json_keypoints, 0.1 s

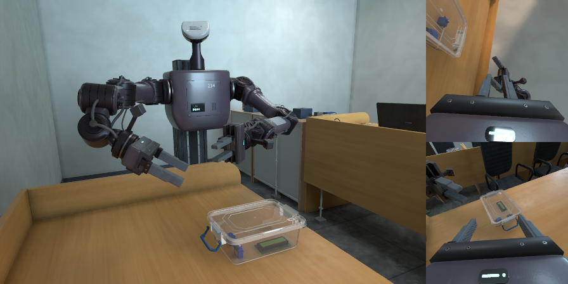R 720 -285 928, 33 80 -50, 92 -39 0, 94. L 663 -167 949, 58 -81 -7, 5 -6 100, 24. Camera 1306 -439 1123, -91 37 -20, 38 92 -3
{"right": {"points": [679.7, -381.0, 987.6, 667.3, -262.9, 928.1, 772.4, -306.9, 928.0]}, "left": {"points": [593.6, -69.7, 957.7, 663.9, -168.6, 970.9, 661.6, -166.2, 926.6]}}

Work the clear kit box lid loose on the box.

{"right": {"points": [679.2, -381.0, 965.5, 666.9, -262.9, 906.0, 772.0, -306.9, 906.0]}, "left": {"points": [593.5, -69.3, 935.7, 663.7, -168.2, 949.1, 661.5, -165.8, 904.8]}}
